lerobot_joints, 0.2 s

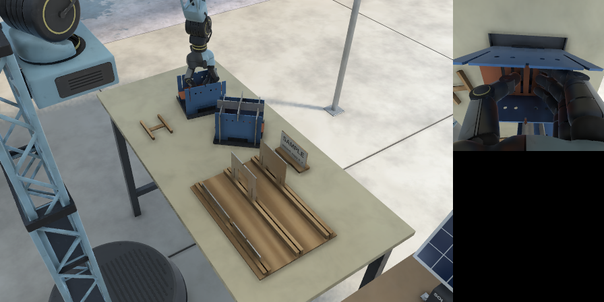R joints -25 72 2 91 -9 17 47, 653 295 942, 0 0 -100, 97 -23 1, 28, tips 0 -28 176, 30 24 178, 0 24 178, -30 24 179. Torso joints 897. Camera -106 -1020 1940, 41 61 -67, 83 -56 0
{"j1.pos": -24.6, "j2.pos": 72.3, "j3.pos": 2.4, "j4.pos": 91.2, "j5.pos": -9.0, "j6.pos": 16.5, "j7.pos": 47.1, "grip.pos": 18, "thumb_x.pos": 0.0, "thumb_y.pos": -27.6, "thumb_z.pos": 175.9, "index_x.pos": 30.3, "index_y.pos": 23.6, "index_z.pos": 178.5, "middle_x.pos": 0.0, "middle_y.pos": 23.8, "middle_z.pos": 178.2, "ring_x.pos": -30.3, "ring_y.pos": 23.7, "ring_z.pos": 178.6, "t1.pos": 897.4}

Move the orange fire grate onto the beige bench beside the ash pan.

{"j1.pos": -24.7, "j2.pos": 69.4, "j3.pos": 2.4, "j4.pos": 93.2, "j5.pos": -8.8, "j6.pos": 17.6, "j7.pos": 47.1, "grip.pos": 9, "thumb_x.pos": 0.0, "thumb_y.pos": -1.8, "thumb_z.pos": 165.0, "index_x.pos": 30.3, "index_y.pos": 9.6, "index_z.pos": 173.5, "middle_x.pos": 0.0, "middle_y.pos": 10.7, "middle_z.pos": 173.3, "ring_x.pos": -30.3, "ring_y.pos": 9.7, "ring_z.pos": 173.6, "t1.pos": 897.5}
